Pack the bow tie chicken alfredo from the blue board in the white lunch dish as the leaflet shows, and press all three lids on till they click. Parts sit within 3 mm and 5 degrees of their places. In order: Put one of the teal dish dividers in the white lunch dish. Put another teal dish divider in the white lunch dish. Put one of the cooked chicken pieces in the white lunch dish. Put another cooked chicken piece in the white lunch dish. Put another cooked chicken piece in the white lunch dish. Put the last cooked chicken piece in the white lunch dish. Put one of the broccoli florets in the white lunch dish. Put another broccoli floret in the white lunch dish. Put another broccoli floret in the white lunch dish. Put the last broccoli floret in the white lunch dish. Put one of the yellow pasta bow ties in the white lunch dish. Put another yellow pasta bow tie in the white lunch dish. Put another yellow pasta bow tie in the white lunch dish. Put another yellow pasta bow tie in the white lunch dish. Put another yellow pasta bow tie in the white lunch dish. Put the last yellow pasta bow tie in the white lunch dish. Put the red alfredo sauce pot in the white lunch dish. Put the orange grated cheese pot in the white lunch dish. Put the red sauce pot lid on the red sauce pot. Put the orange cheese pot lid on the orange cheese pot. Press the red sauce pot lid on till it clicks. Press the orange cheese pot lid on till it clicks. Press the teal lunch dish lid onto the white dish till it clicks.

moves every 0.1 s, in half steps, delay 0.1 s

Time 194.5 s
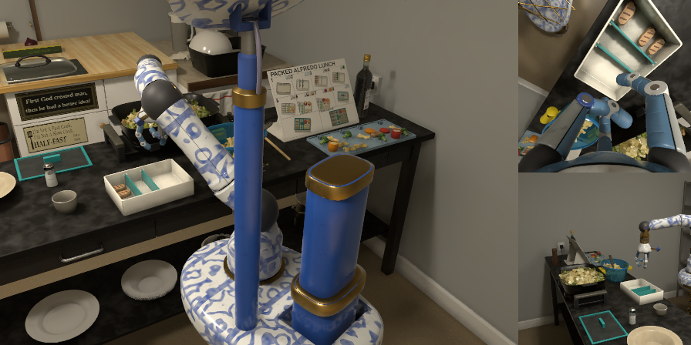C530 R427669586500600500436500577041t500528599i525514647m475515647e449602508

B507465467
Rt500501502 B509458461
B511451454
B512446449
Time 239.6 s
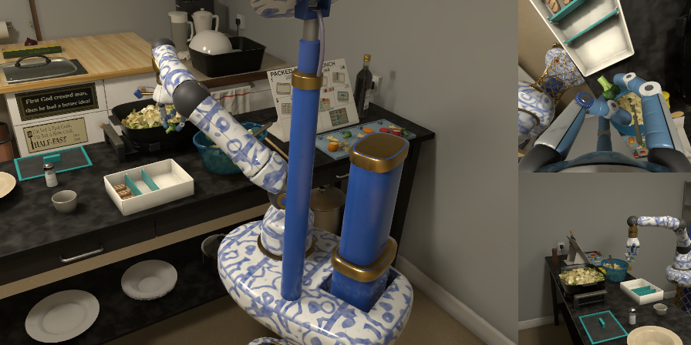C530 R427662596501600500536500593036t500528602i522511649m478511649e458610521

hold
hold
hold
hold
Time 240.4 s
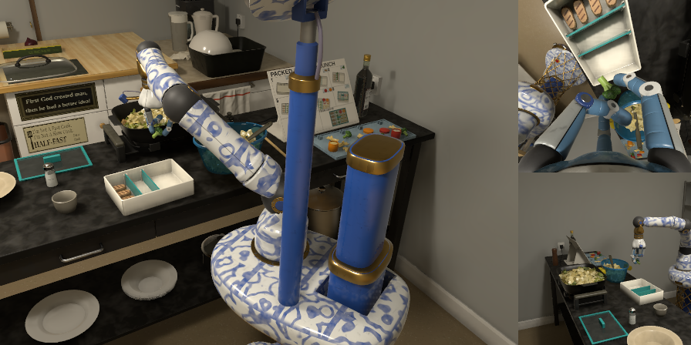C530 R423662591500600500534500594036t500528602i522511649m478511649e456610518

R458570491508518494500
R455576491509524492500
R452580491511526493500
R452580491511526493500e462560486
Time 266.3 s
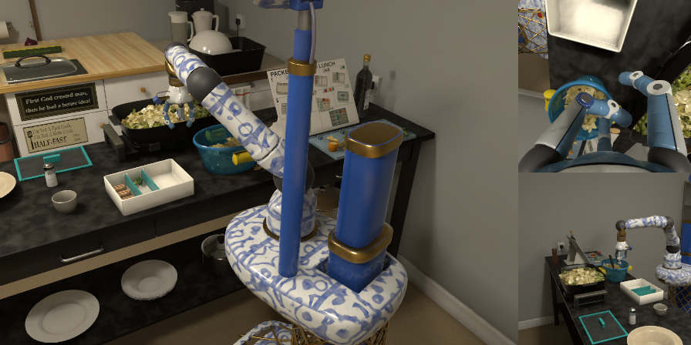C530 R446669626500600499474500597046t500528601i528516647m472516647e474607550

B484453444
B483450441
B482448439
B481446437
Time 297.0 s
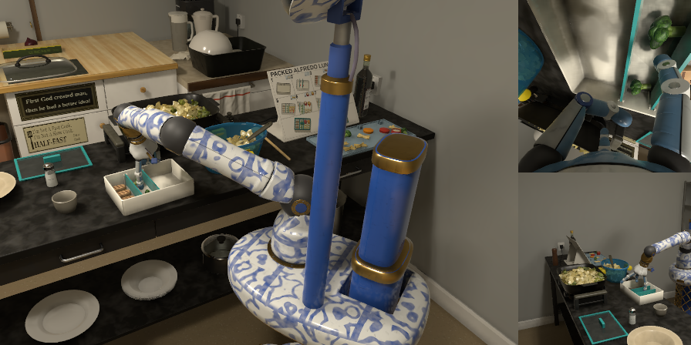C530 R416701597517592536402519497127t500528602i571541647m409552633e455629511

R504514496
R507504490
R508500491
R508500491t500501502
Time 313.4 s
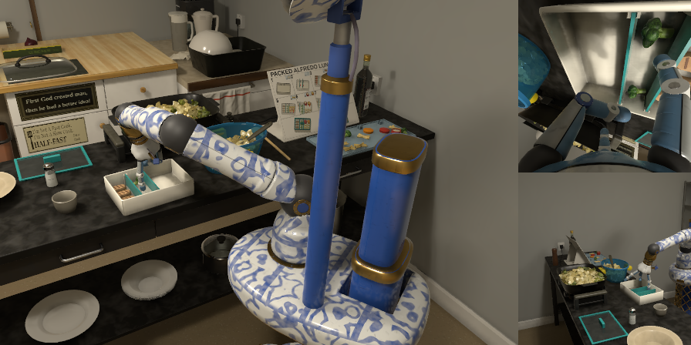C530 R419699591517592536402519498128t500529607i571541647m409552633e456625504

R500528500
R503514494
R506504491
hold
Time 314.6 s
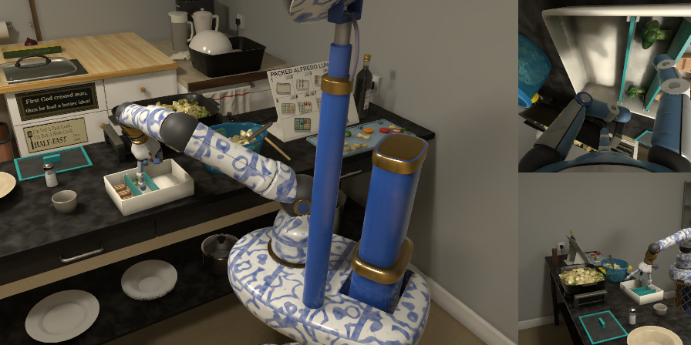C530 R419692590517592536402519498128t500529607i571541647m409552633e458620504

hold
hold
hold
hold
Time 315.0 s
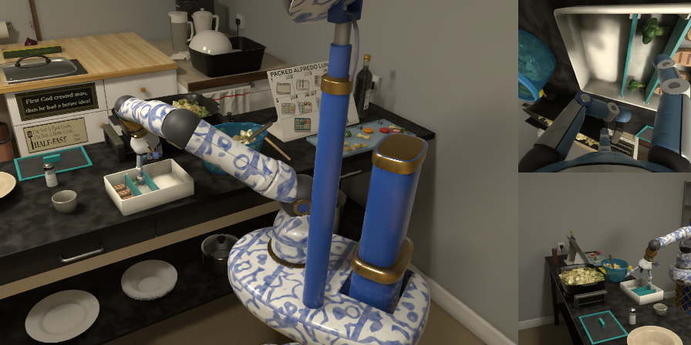C530 R419690590517592536402519498128t500529607i571541647m409552633e458619504

R497522503e490518499
R496544504
R496556504
R500556500
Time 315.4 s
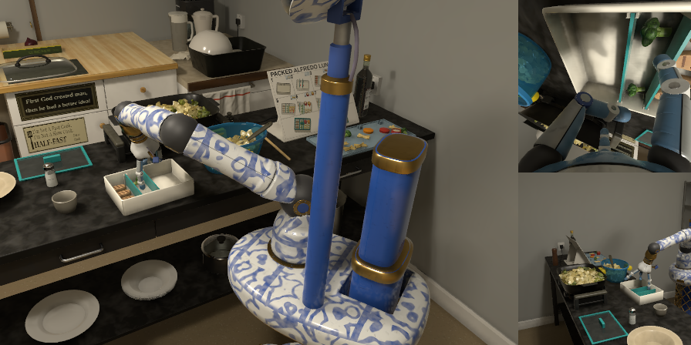C530 R419698590517592536402519498128t500529607i571541647m409552633e456624504

R500544500
R500528497
R503512497
R506504494
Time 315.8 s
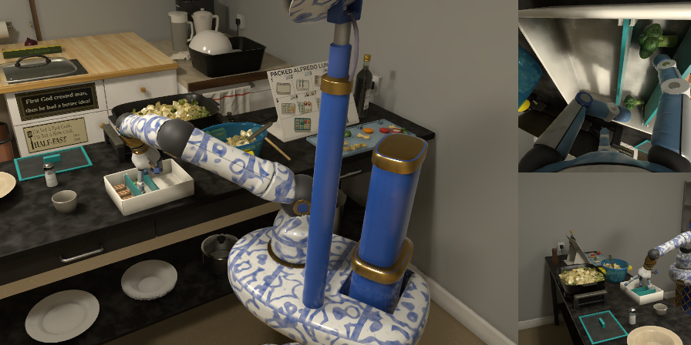C530 R419704590517592536402519498128t500529607i571541647m409552633e455626504

R504500496
hold
R499500501
R497494503
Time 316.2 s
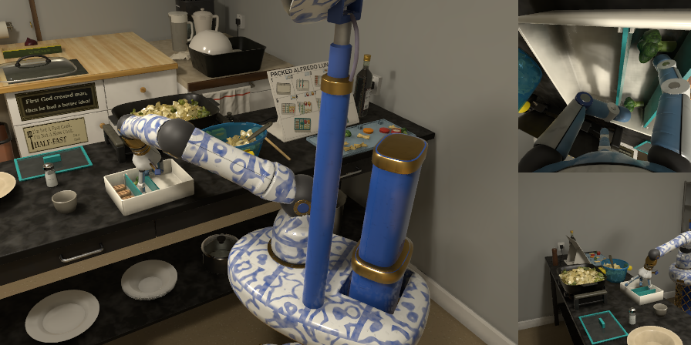C530 R419705590517592536402519498128t500529607i571541647m409552633e455626504

R499464501
R501434501
R503430500
R501444501
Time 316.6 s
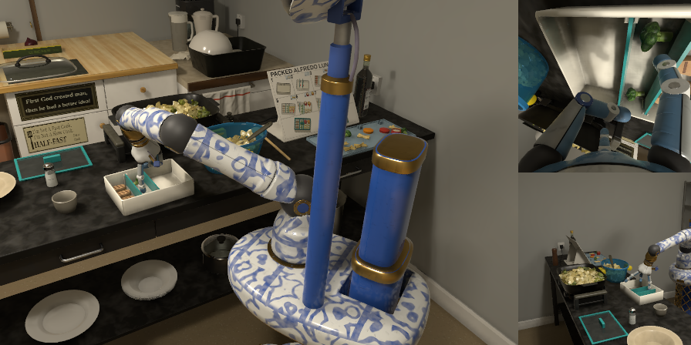C530 R419694590517592536402519498128t500529607i571541647m409552633e458621504

R499470501
hold
R500500500
hold
hold
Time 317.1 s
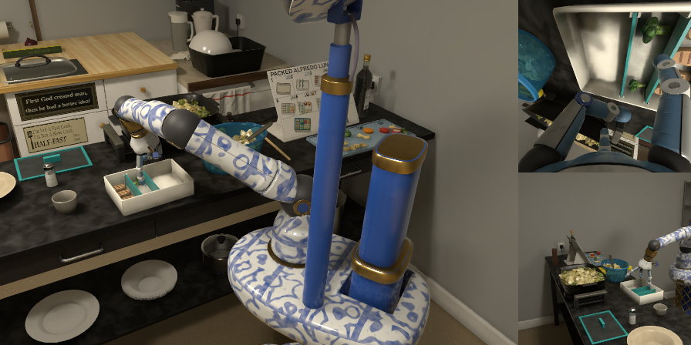C530 R419690590517592536402519498128t500529607i571541647m409552633e458620504

R499522501e491514497
R497544503e486524500
R496556501e486526500
R500554500e489524500
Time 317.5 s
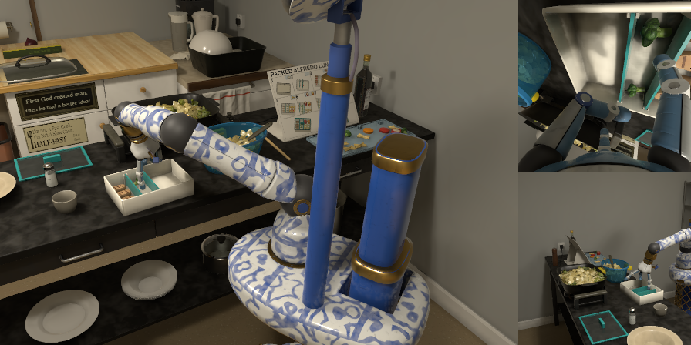C530 R419698590517592536402519498128t500529607i571541647m409552633e456624504

R500542500
R499528499
R503512494
R507504490
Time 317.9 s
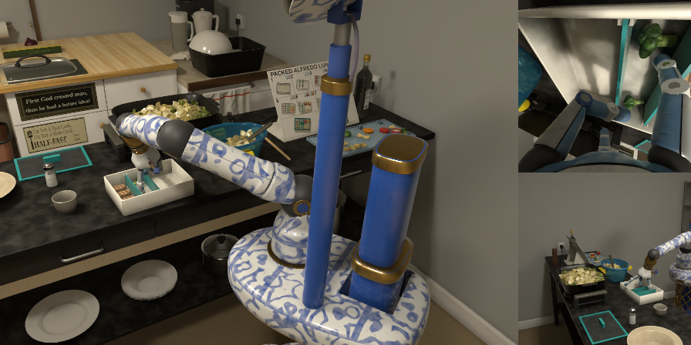C530 R419704590517592536402519498128t500529607i571541647m409552633e455626504

R506500491
hold
R499498501i501501500
R499492504
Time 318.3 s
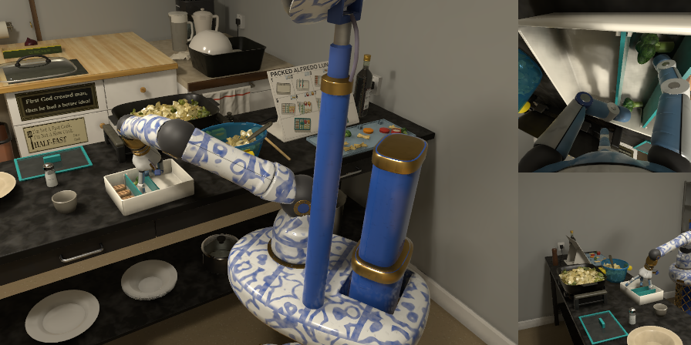C530 R419704589517592536402519498128t500529607i571541647m409552633e455626503

R499464504
R500434503
R501430501
R500446500
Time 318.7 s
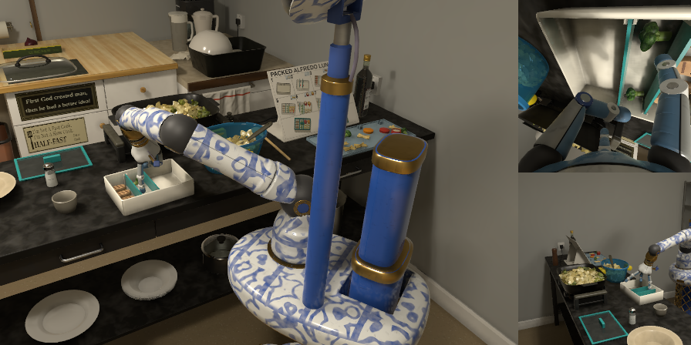C530 R419694589517592536402519498128t500529607i572542647m409552633e458621504

R500470500
hold
hold
hold
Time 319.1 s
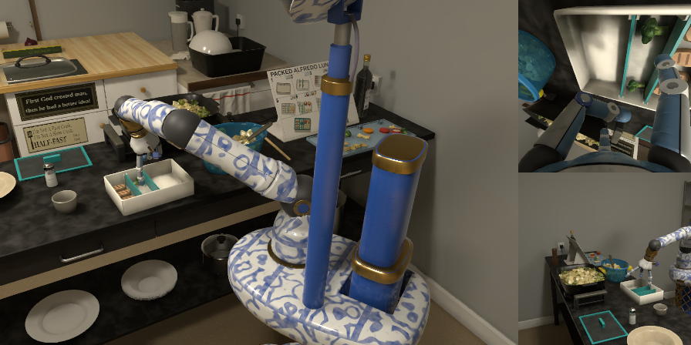C530 R419690589517592536402519498128t500529607i572542647m409552633e459620504

hold
R510482493493516504500
R518464487486534509500e509488520
R525454485480546512500e512484528
R524454484479552516500e516480532
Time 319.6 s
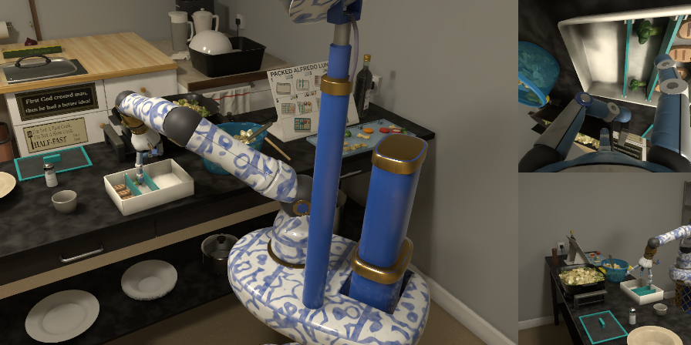C530 R422685587518594527402515512128t500529607i572542647m409552633e460617507

R525456485479554519500e522476529
R525456485481556520500e526472522
R527456484483554523500e528464511
R525458483486550523500e531460499
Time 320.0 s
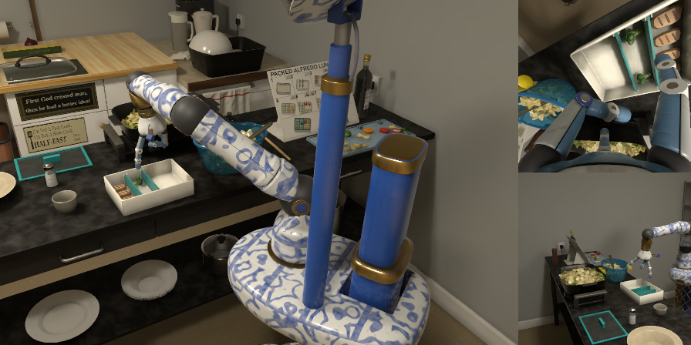C530 R428675583509599506415505552128t500529607i572542647m409552633e465611511

R521464484490538519500e525466494
R517472488495526511500
R508484494497514506500
R504494499
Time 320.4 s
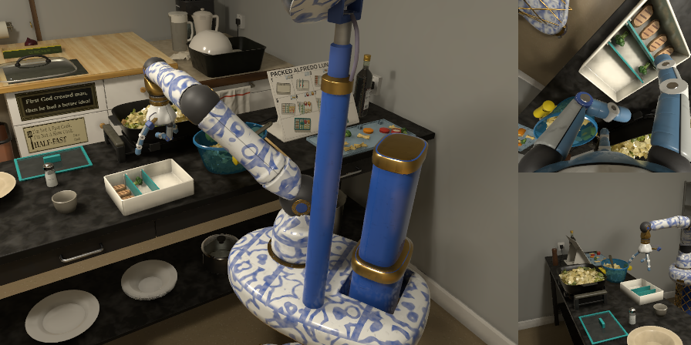C530 R431669581500600501427500568128t500529607i572542647m409552633e470605509

hold
hold
hold
Ri498499499m511494508
Ri484491505m518490512
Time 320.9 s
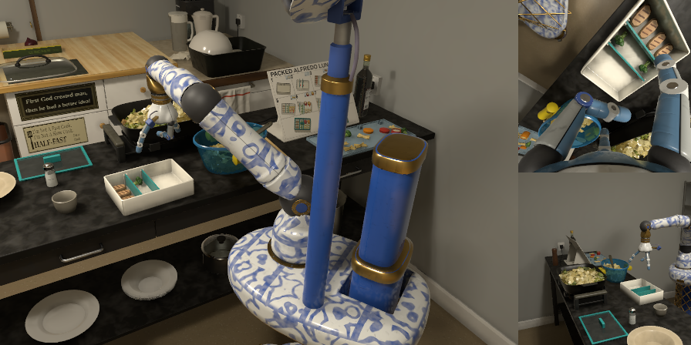C530 R431669581500600500427500568126t500529607i571541647m411551635e470605509

Ri480489506m518490511
Ri480488505m519489509
Ri482489502m519489507
Rt500499495i487492500m520489506
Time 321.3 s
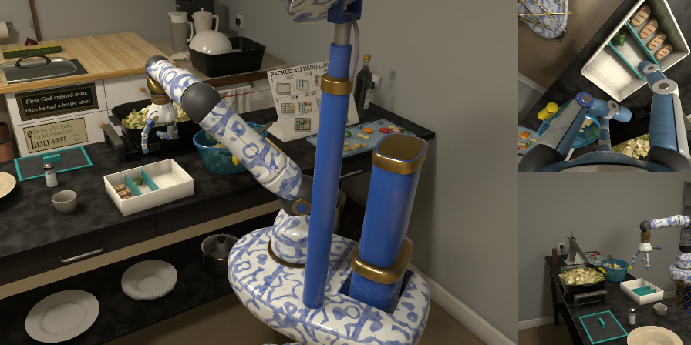C530 R431669581500600500427500568091t500529607i548528653m435538648e470605509

Rt500499496i489494499m520489504
Rt500499497i491495498m520489502
Rt500499497i492496498m516490500
Rt500499496i493496497m512493499
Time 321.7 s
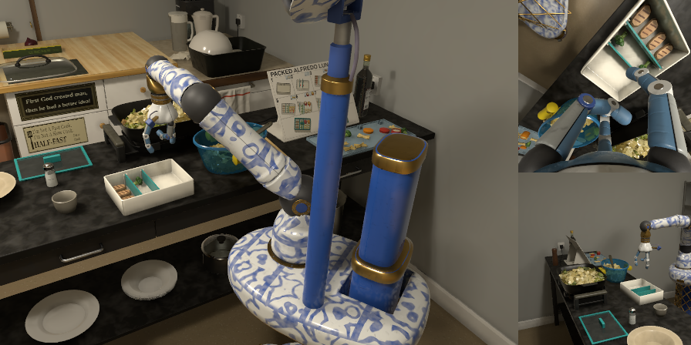C530 R431669581500600500427500568063t500528603i536521651m458524652e470605509

Ri494496497m509494498
Ri494496497m508496497
Rm507496497
Rm506497497 B500496494
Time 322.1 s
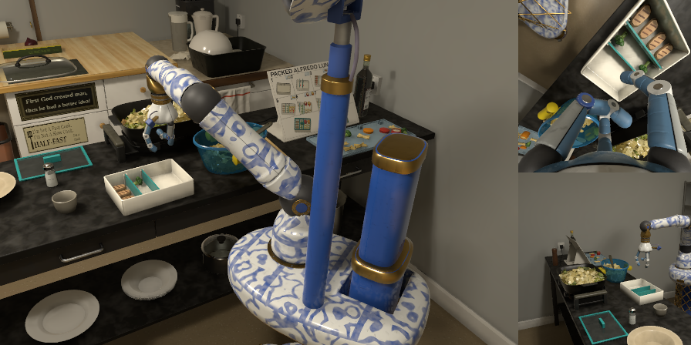C530 R431669581500600500427500568049t500527599i529516647m469518649e470605509

B500488484
Rt500501501 B500478472
B500469461
Rt500501502 B499461450
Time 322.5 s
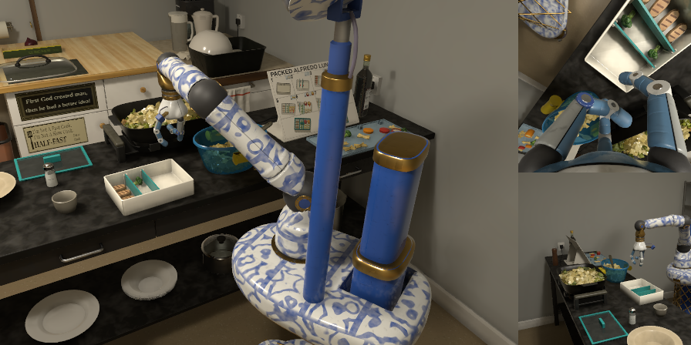C530 R443669596500600500432500574046t500528600i528516647m472516647e476605522

Rt500500502 B498455441
Rt500500502 B498448432
B498444427
B497440423
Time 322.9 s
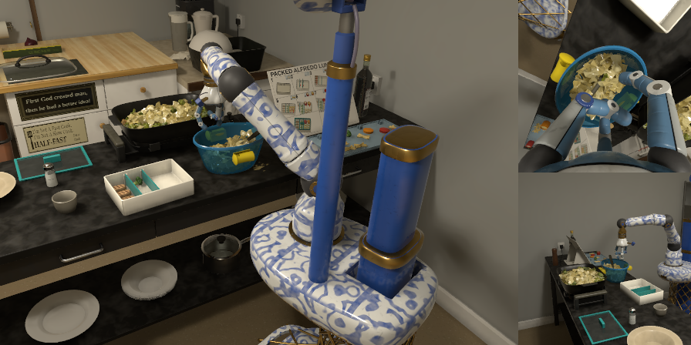C530 R477669631500600500448500585046t500528602i528516647m472516647e496605552

B497439421
R501498498 B497439420
B497439420
B497441424
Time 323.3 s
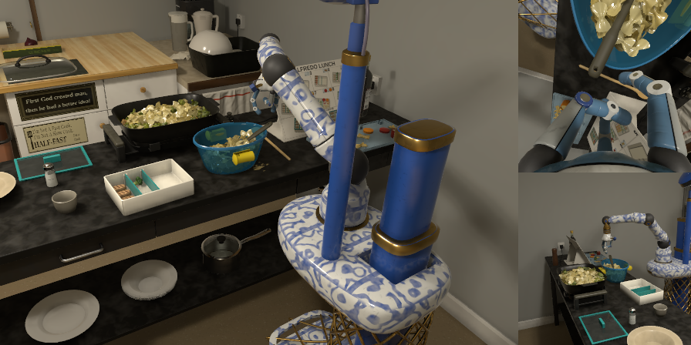C530 R527669663500600500469500595046t500528603i528516647m472516647e527605582

B498445429
B498451437
B499457445
B499465455
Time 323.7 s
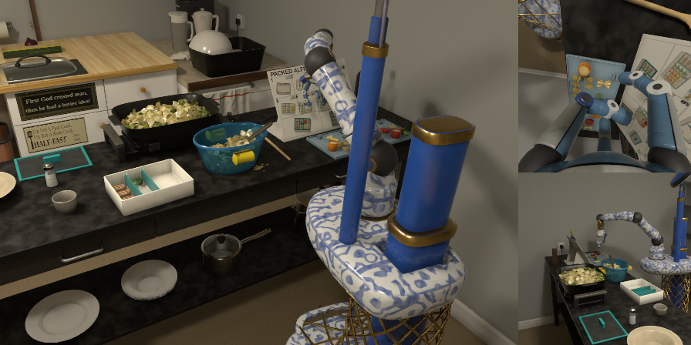C530 R573669680500600500487500599046t500528603i528516647m472516647e557605600

B500473465
B500482477
B500492489
hold
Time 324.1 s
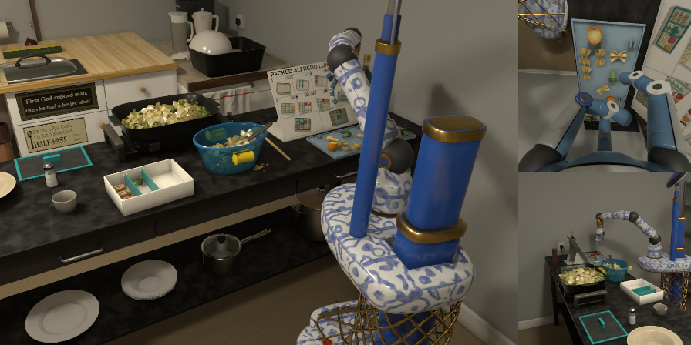C530 R592669685500600500495500600046t500528603i528516647m472516647e570605606

hold
hold
hold
hold
